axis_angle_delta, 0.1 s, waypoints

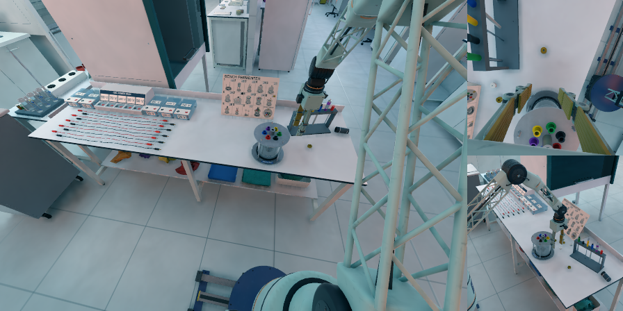R 865 -14 198, -1 0 -100, -99 -17 1, 76. Base. Camera 55 224 865, 62 11 -78, 18 -98 0

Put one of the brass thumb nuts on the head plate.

position: 1.3 -3.6 -2.6; rotation: -0.04 -0.06 1.00 9.0; gripper: 6.9
base: 0.0 -0.1 0.0
